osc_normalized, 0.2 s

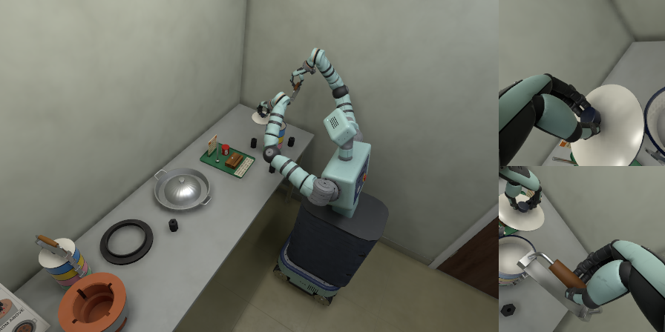R 512 -303 446, -13 -2 -99, 98 17 -13, 15, tips 12 25 104, 18 52 105, 3 52 106. L 606 -105 316, 13 -5 -99, -96 25 -14, 20, tips 13 -23 105, 18 -56 106, 4 -55 105. Base. Camera 18 1180 1312, 31 -63 -71, -85 -52 8

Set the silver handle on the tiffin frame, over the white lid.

[-0.001, 0.003, 0.001, 0.000, 0.000, 0.000, 0.99, 0.000, 0.000, 0.000, 0.000, 0.000, 0.000, 0.000, 0.000, 0.000, 0.000, 0.002, -0.001, 0.000, 0.000, 0.000, 0.86, 0.000, 0.000, 0.000, 0.000, 0.000, 0.000, 0.000, 0.000, 0.000, -0.036, 0.223, -0.180]
